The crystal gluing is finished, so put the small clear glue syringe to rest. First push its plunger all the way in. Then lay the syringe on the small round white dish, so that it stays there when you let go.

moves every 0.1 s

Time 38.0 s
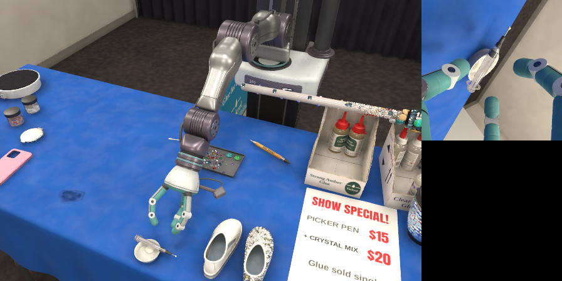C540 R480650366469570435466428439045t500471623i525514623m475515623e518582449

R506486515512500494500
R506487515512500494500
R504490511509500495500
R502495506
hold
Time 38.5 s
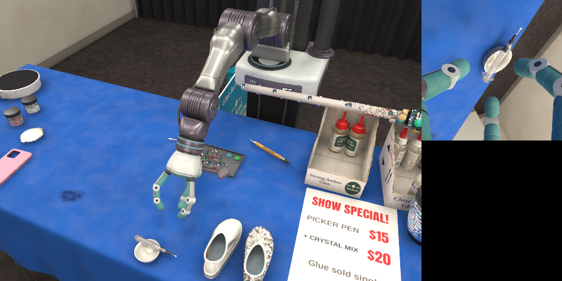C540 R483645372475582448460443428045t500471623i525515623m475515623e519577451

hold
R499499501500500500500
hold
hold
hold
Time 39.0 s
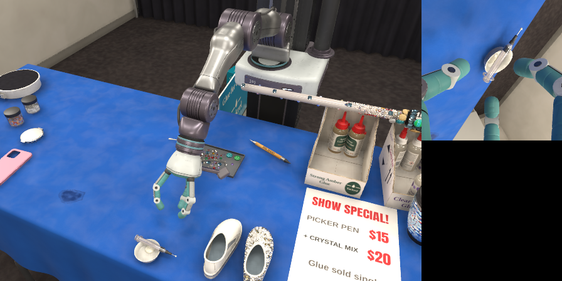C540 R483645372475582448460443428045t500471623i525515623m475515623e519577451

hold
hold
hold
hold
hold
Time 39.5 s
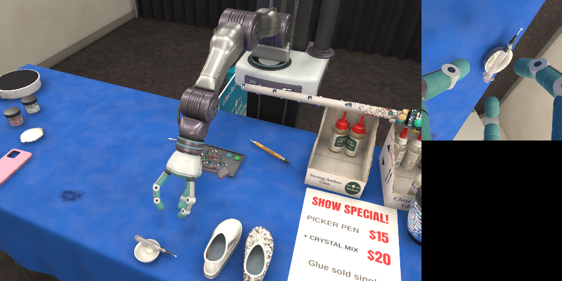C540 R483645372475582448460443428045t500471623i525515623m475515623e519577451

done
